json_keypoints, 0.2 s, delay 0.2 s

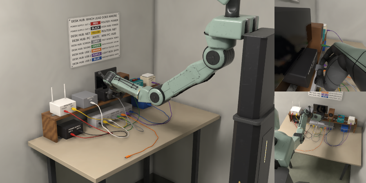R 850 -156 952, 53 -12 -84, -20 -98 2, 5, tips 21 39 128, 24 72 131, 8 54 75, -14 52 67. Base. Camera -641 1600 1760, 56 -76 -32, -80 -59 0
{"arm": {"points": [786.6, -140.9, 1053.4, 852.3, -143.5, 952.2, 847.2, -168.3, 952.7], "thumb": [21.5, 38.7, 128.3], "index": [23.8, 72.3, 131.5], "middle": [8.2, 54.0, 75.3], "ring": [-13.6, 51.8, 66.9]}, "base": [0.0, 0.0, 0.000]}

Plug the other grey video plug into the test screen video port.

{"arm": {"points": [790.2, -139.9, 1053.0, 855.4, -145.3, 951.9, 851.3, -164.9, 952.3], "thumb": [24.9, 60.1, 116.9], "index": [28.7, 50.1, 117.3], "middle": [8.2, 54.1, 75.3], "ring": [-13.6, 52.1, 66.4]}, "base": [0.1, 0.0, 0.000]}
